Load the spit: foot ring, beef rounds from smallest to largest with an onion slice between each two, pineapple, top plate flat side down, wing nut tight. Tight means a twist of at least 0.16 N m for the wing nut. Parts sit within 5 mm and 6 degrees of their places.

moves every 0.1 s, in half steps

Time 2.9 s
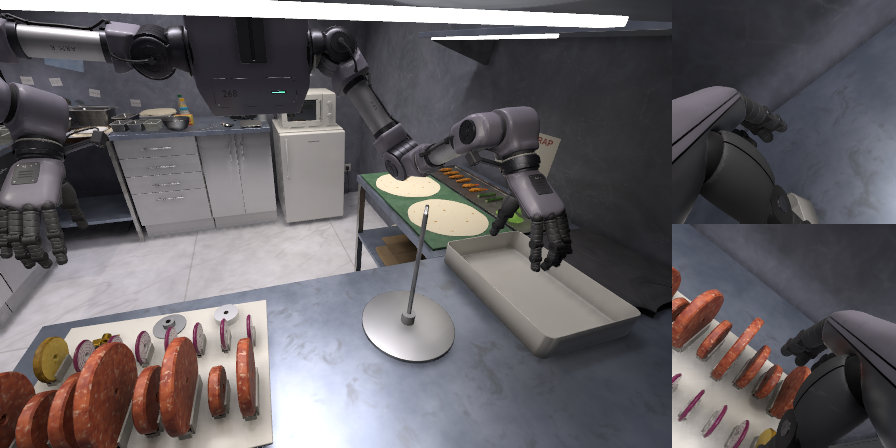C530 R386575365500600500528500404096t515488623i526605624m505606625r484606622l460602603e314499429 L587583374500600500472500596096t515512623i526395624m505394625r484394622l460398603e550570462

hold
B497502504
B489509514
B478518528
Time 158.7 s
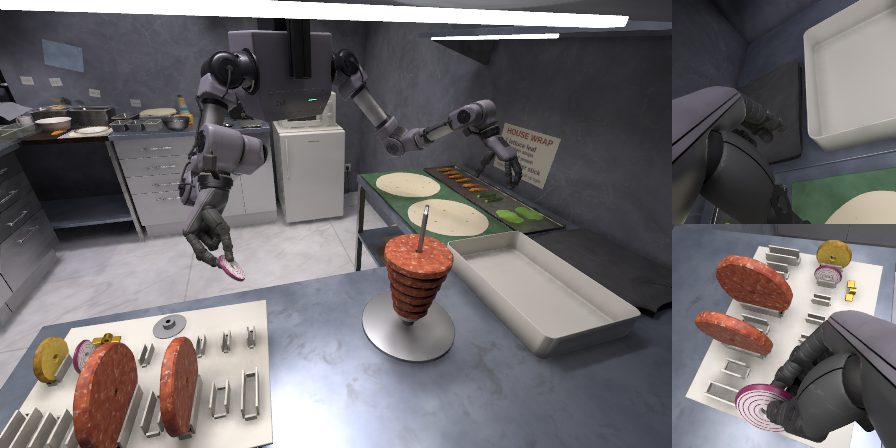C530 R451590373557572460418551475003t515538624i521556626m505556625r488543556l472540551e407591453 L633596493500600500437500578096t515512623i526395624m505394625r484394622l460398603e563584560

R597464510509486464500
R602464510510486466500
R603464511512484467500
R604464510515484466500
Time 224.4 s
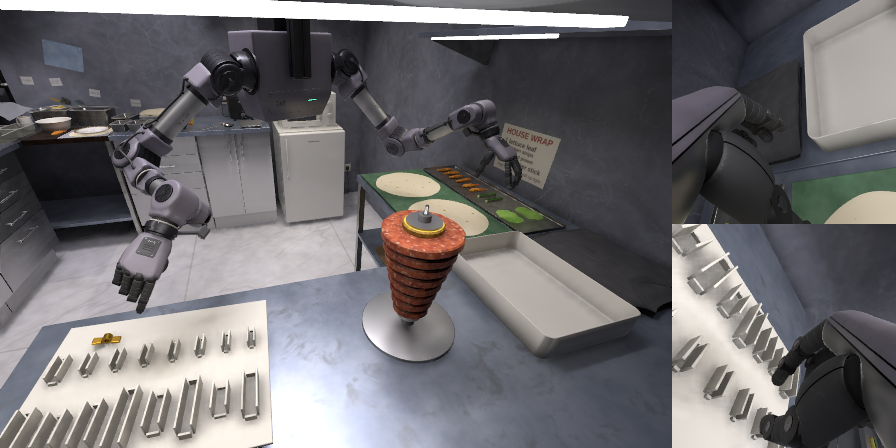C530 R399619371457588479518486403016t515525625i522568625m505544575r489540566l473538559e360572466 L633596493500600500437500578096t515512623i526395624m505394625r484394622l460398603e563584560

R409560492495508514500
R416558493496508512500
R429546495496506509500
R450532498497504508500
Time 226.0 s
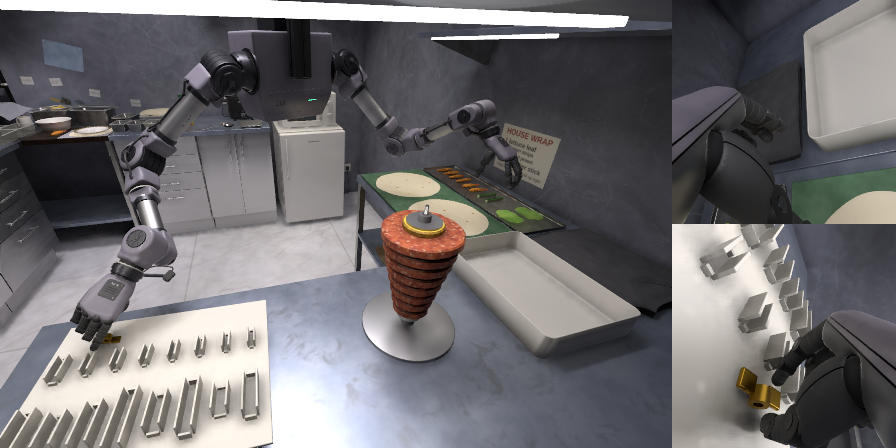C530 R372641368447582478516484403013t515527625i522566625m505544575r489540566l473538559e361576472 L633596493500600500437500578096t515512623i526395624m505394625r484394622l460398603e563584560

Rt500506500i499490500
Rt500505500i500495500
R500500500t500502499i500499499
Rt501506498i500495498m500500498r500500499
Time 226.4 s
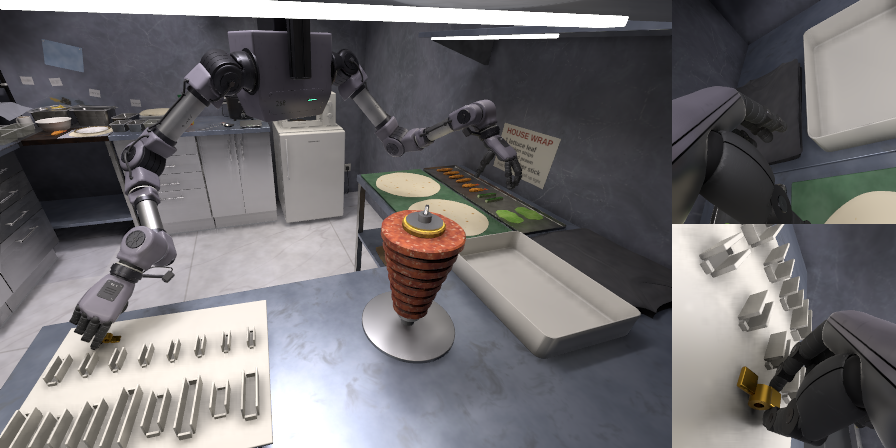C530 R371642368447582478516484403006t515531625i522561626m505544575r489540566l473538559e361576472 L633596493500600500437500578096t515512623i526395624m505394625r484394622l460398603e563584560

Rt501510497i499490497m500500497r500500497l500500497
Rt501511496i499489496m500500497
R500496500t501511497m500500497r500500497
R500486500t502512497i499488496m500500497r500500497l500500498
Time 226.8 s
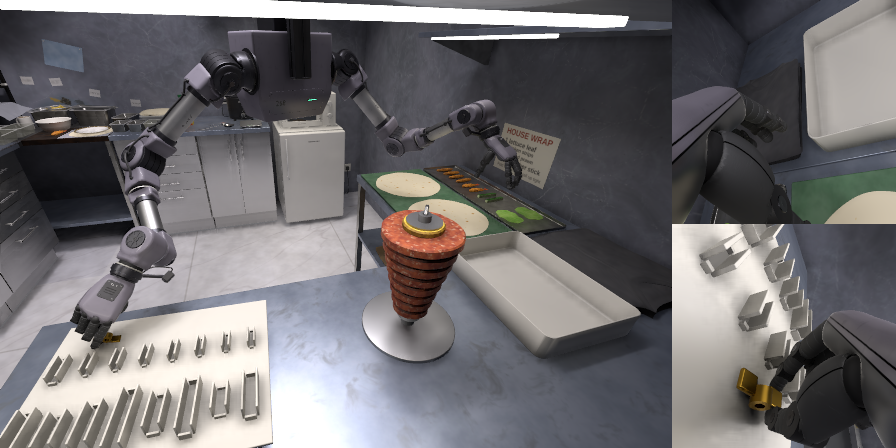C530 R371641368447582478516484403004t514533624i522560625m505544571r489540563l473538556e361576472 L633596493500600500437500578096t515512623i526395624m505394625r484394622l460398603e563584560

R503472500501498498500i499489496m500500497l500500498
R517452497501494496500m500500497r500500497l500500498
R536438494502490491500
R565440493502482487500m500500497r500501497l500501498
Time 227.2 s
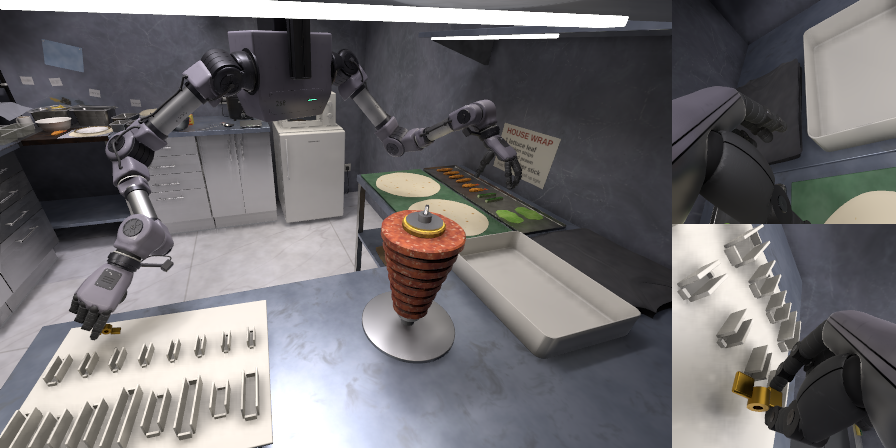C530 R375632367451584476519484403004t514533624i522560625m505544568r489540560l473538554e354567468 L632596493500600500437500578096t515512623i526395624m505394625r484394622l460398603e563584560

R588448492506476482500
R598454492505474479500m500500497r500501498l500501498
R599454491504474478500
R596454491504474478500t503512496m500501498r500501498l500501498
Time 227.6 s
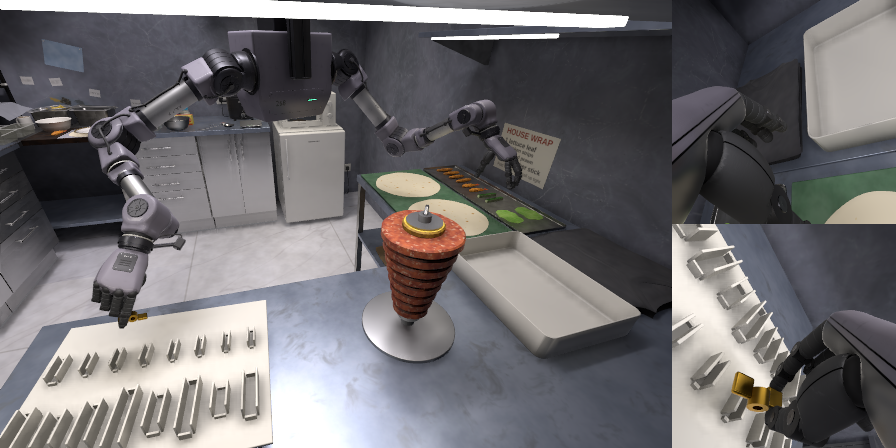C530 R395622365467590471534483408004t514533624i522560625m505544564r488542557l473539552e352558462 L633596493500600500437500578096t515512623i526395624m505394625r484394622l460398603e563584560

R595454493504472478500
R595456493502472477500
R594458494502472474500
R592460496502472474500
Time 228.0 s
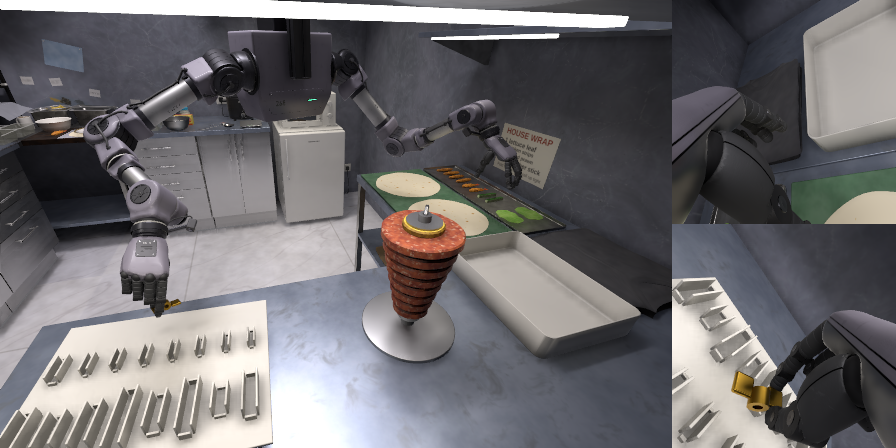C530 R416613364489594468548478415004t514533624i522560625m505545563r488542556l472540551e353556458 L633596493500600500437500578096t515512623i526395624m505394625r484394622l460398603e563584560

R590458496501472476500
R586460498499472474500
R584460500497472473500
R584462500499472472500
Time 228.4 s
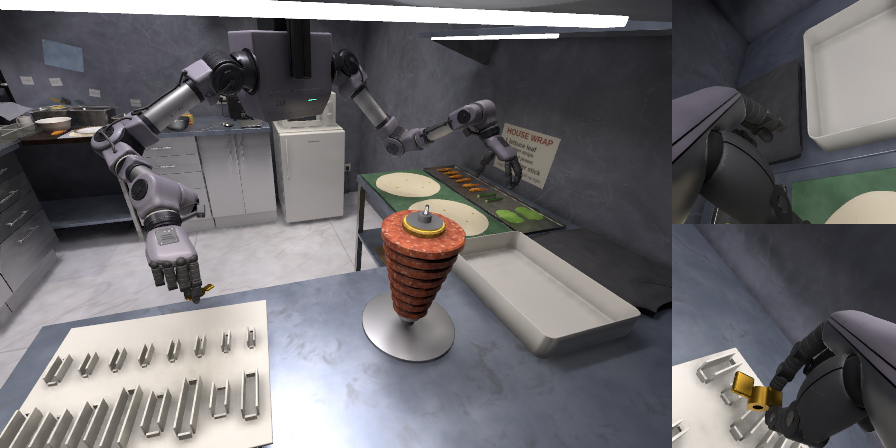C530 R435605364512594468560467427004t514533624i522560625m505545563r488542556l472540551e358562456 L632596493500600500437500578096t515512623i526395624m505394625r484394622l460398603e563584560

R584462500499472472500
R582462500496474472500t504511497m500500499r500501500
R580462502496476472500
R581464505497476470500
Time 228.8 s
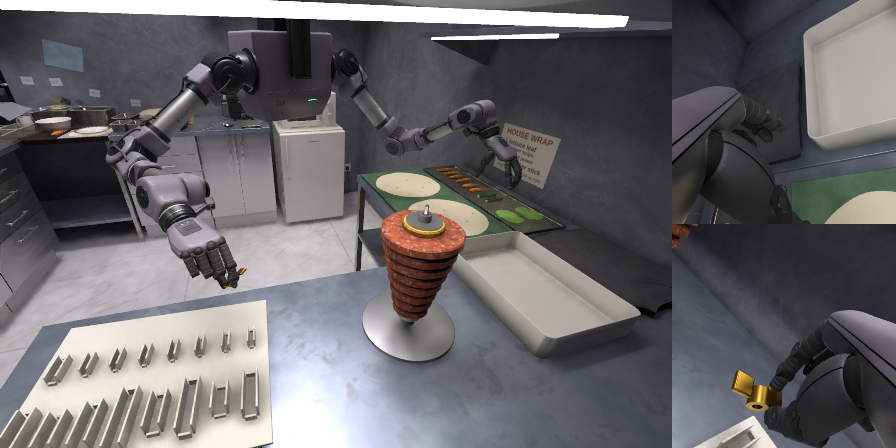C530 R453596364537588471565453440005t515533624i522560625m505545563r488543556l472540551e366570454 L632596493500600500437500578096t515512623i526395624m505394625r484394622l460398603e563584560

R581466505495476469500
R580466506494478468500
R580466509494478468500
R579466511494478468500
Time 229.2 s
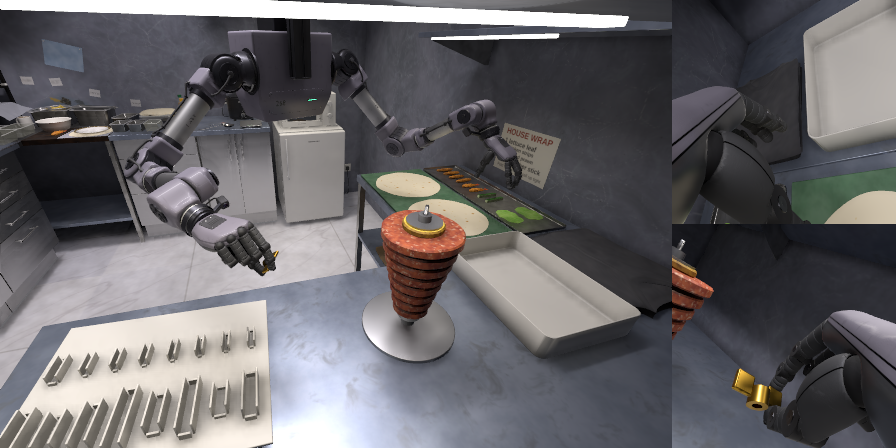C530 R471589365560576475561437453005t515533624i522560625m505545562r488543556l472540551e377577451 L633596493500600500437500578096t515512623i526395624m505394625r484394622l460398603e563584560

R582466510494480468500
R582466510494482468500
R585466513493482465500
R585466513493482465500
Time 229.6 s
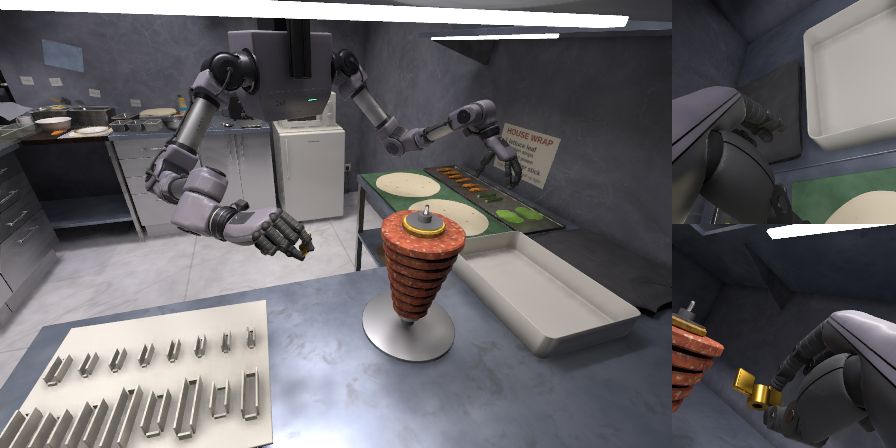C530 R489581368579559482550421464005t515532624i522560625m505545562r488543556l472540551e390583448 L633596493500600500437500578096t515512623i526395624m505394625r484394622l460398603e563584560

R588464515493484465500
R590464516494486464500
R590464519496488465500
R595462520497488463500
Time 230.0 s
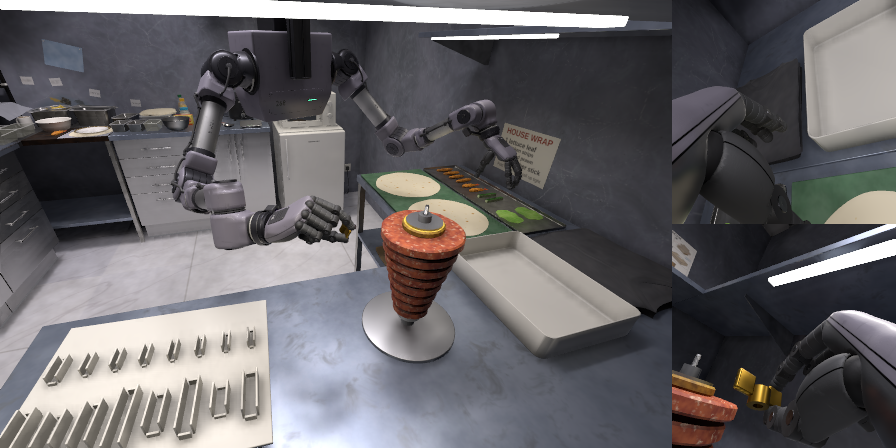C530 R509573372593536489531409472005t515532624i522560625m505545562r488543556l472540551e408587446 L632596493500600500437500578096t515512623i526395624m505394625r484394622l460398603e563584560

R596462521497490463500
R598464522497490463500
R598464522496490465500
R595470523497492468500
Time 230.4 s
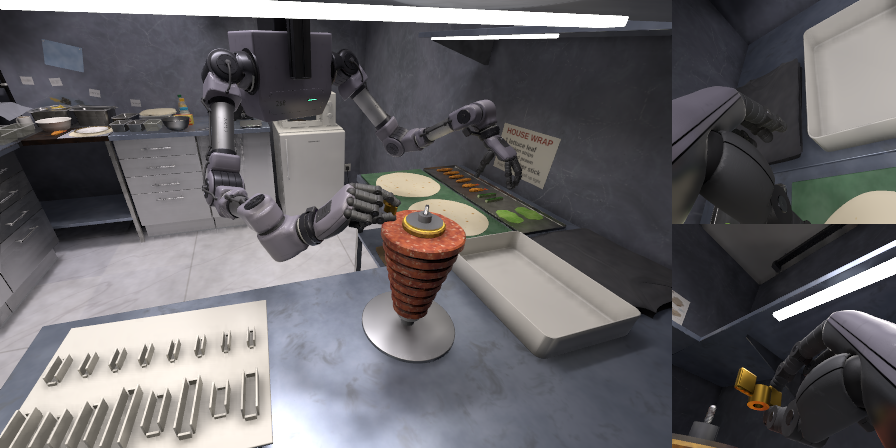C530 R529564376599510495508403476005t515532624i522560625m505545562r488543556l472540551e430586445 L633596493500600500437500578096t515512623i526395624m505394625r484394622l460398603e563584560

R590478519497494473500
R570494517499496484500
R546504512
R522508507500500500500
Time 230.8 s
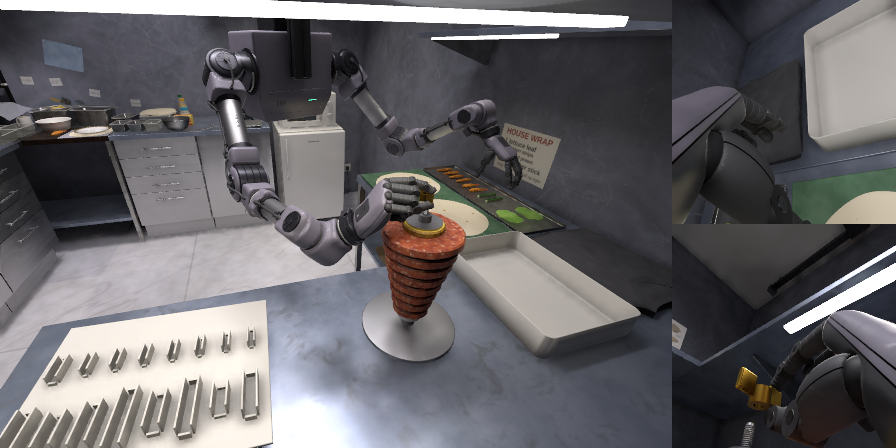C530 R545561380600497498496403477005t515532624i522560625m505545562r488543556l472540551e445581444 L633596493500600500437500578096t515512623i526395624m505394625r484394622l460398603e563584560

hold
hold
hold
hold
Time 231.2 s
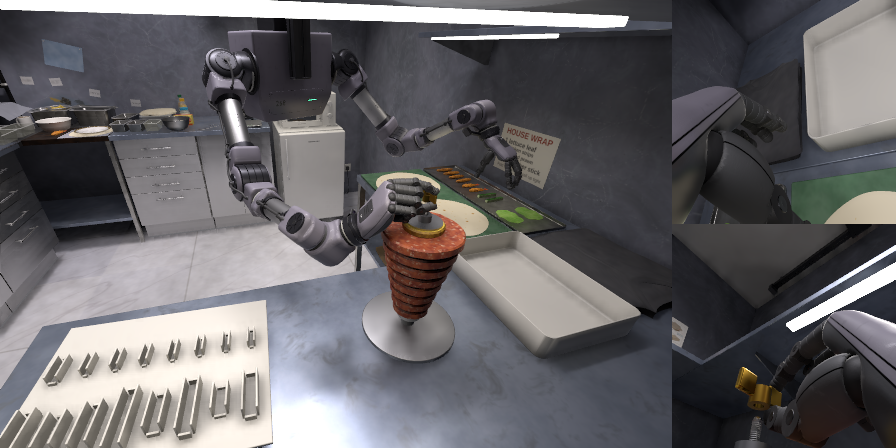C530 R546561380600497498496403477005t515532624i522560625m505545562r488543556l472540551e446581444 L632596493500600500437500578096t515512623i526395624m505394625r484394622l460398603e563584560

R501504498501500498500
R500506497502500497500
R500508497502500497500
R501508498501500496500
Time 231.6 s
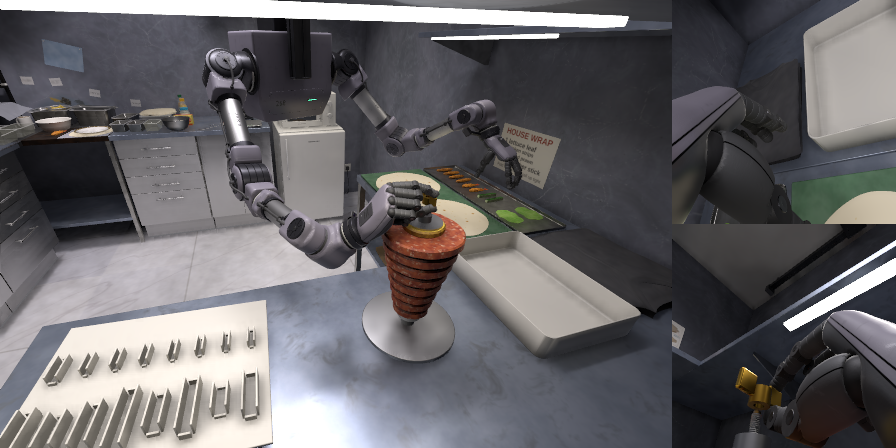C530 R545563380600495498495403476005t515532624i522560625m505545562r488543556l472540551e446580444 L633596493500600500437500578096t515512623i526395624m505394625r484394622l460398603e563584560

R500506500
R500506500
R500508500
R500508500
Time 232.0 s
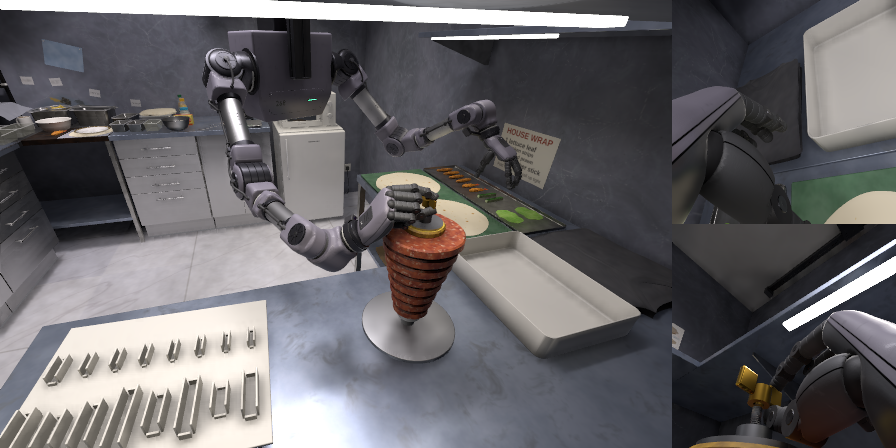C530 R546564380600494498493403476005t516533624i522560625m505545562r488543556l472540551e447579443 L632596493500600500437500578096t515512623i526395624m505394625r484394622l460398603e563584560

R500508500
R500508500
hold
hold
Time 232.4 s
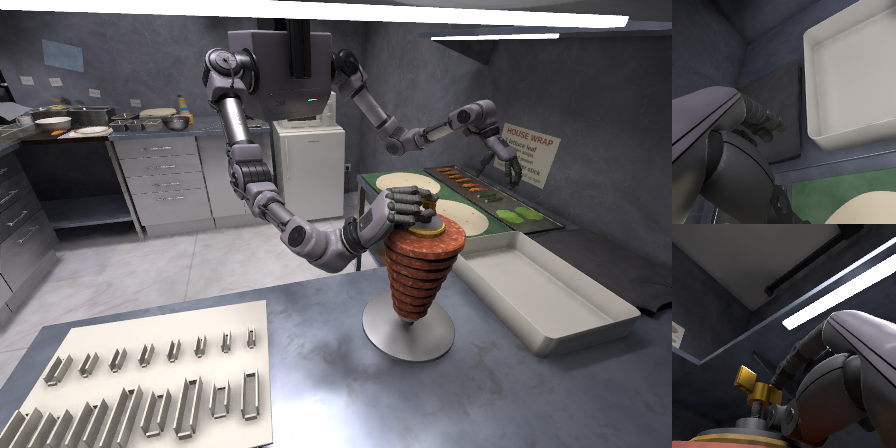C530 R546565380600494498494403476004t516533624i522561625m505545562r488543556l472540551e447579443 L633596493500600500437500578096t515512623i526395624m505394625r484394622l460398603e563584560

hold
R499496502
R499492502
R500488500t501511497i499488496
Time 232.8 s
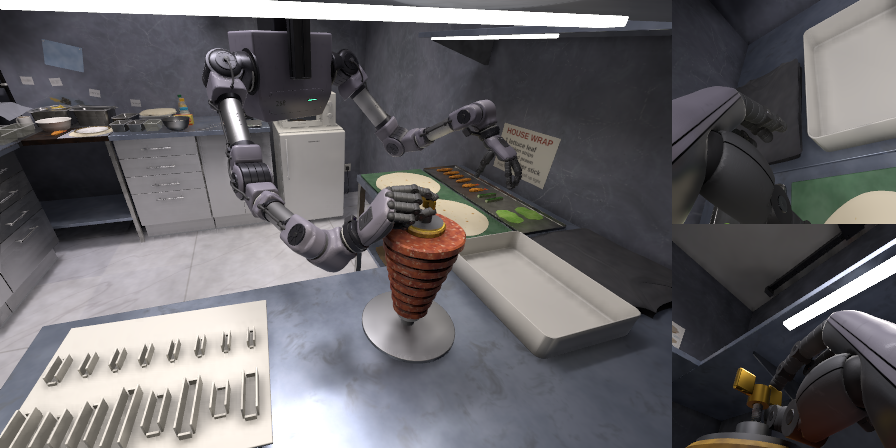C530 R546564380600494498494403476004t515533624i522560625m505545562r488543556l472540551e447580443 L632597493500600500437500578096t515512623i526395624m505394625r484394622l460398603e563584560

R500488500
R500492500
hold
R500498500
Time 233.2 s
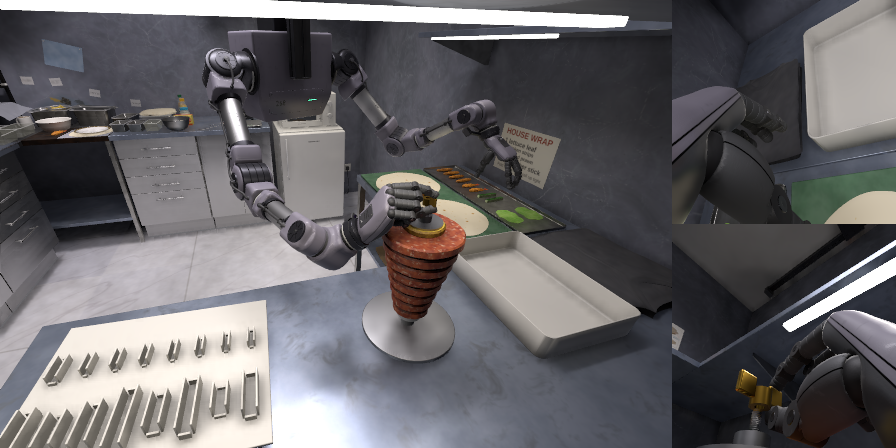C530 R546563380600494498494403476004t514533624i522560625m505545562r488543556l472540551e447580443 L632596493500600500437500578096t515512623i526395624m505394625r484394622l460398603e563584560

hold
R500500500
R499502502506500499500
R498504503508500499500
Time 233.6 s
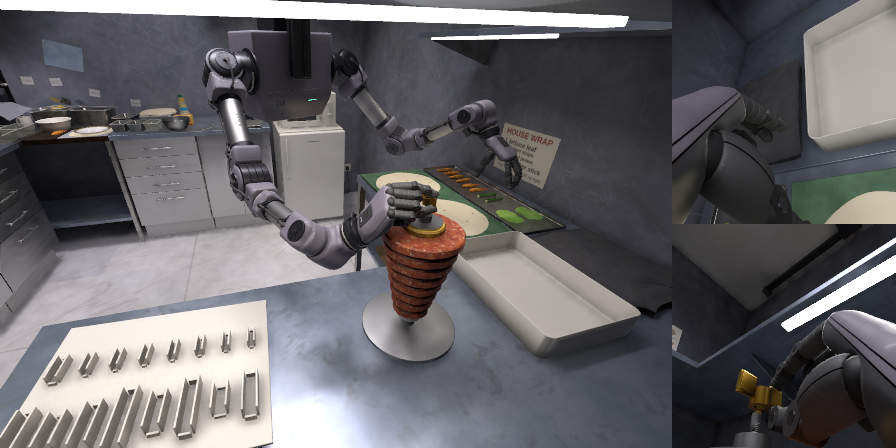C530 R545563380600494498493404474004t514533624i522560625m505545562r488543556l472540551e447580444 L633596493500600500437500578096t515512623i526395624m505394625r484394622l460398603e563584560

R500506503
R500506500503500500500
R500504500t504512496
R500508500
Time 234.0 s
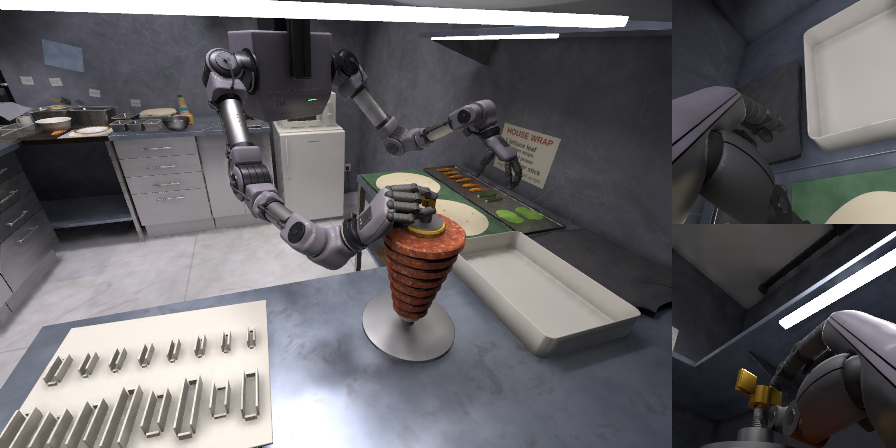C530 R545564380600493498493404472004t515533624i522560625m505545562r488543556l472540551e446581445 L633596493500600500437500578096t515512623i526395624m505394625r484394622l460398603e563584560

R500508500
R500508500
Rt502509498
hold
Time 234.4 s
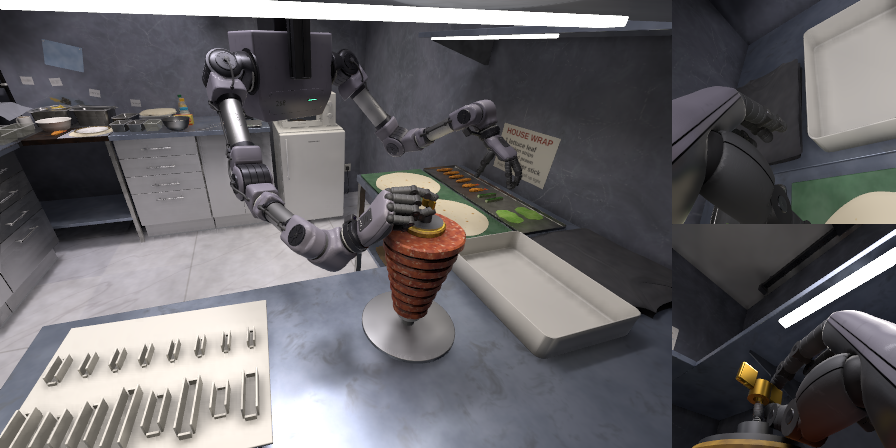C530 R545565380600493498493404472004t516534624i522562626m505545562r488543556l472540551e447581444 L633596493500600500437500578096t515512623i526395624m505394625r484394622l460398603e563584560

hold
R499498502
R500494503
R500490503
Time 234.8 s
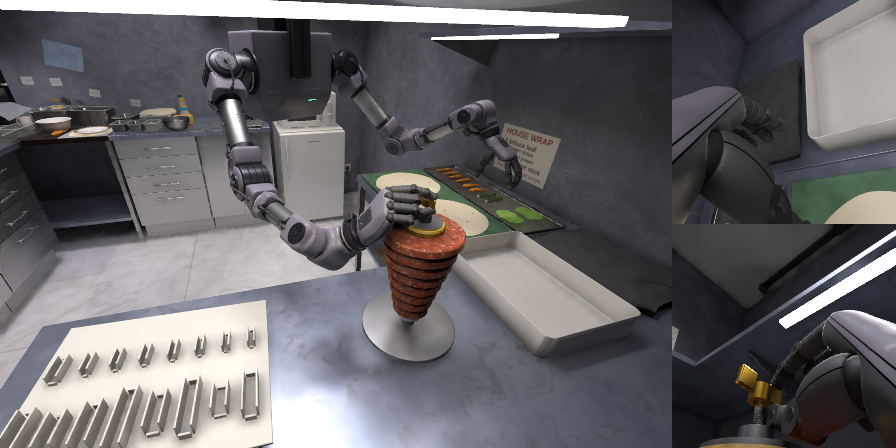C530 R545564380600493498493404472004t516533624i522561626m505545562r488543556l472540551e446581445 L632597493500600500437500578096t515512623i526395624m505394625r484394622l460398603e563584560

R500488500
hold
R500496500t502511497i499488496
R500498500
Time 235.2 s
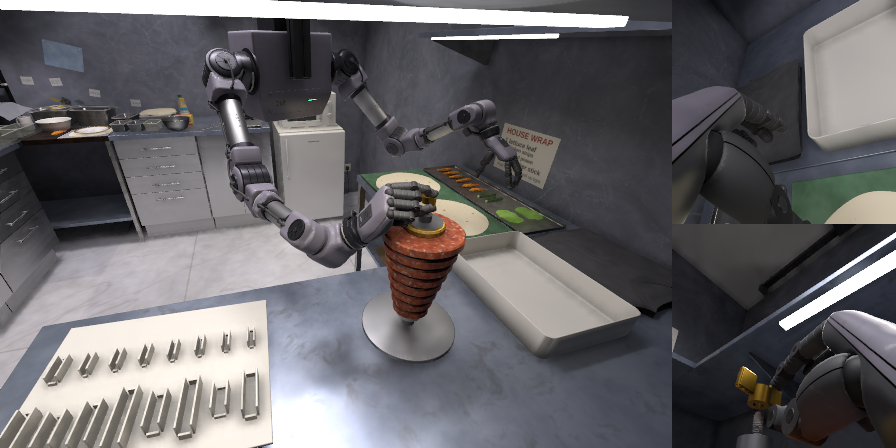C530 R545563380600493498493404472005t515533625i522560625m505545562r488543556l472540551e446581445 L632596493500600500437500578096t515512623i526395624m505394625r484394622l460398603e563584560

hold
hold
R501502498494500501500
R502504497490500500500
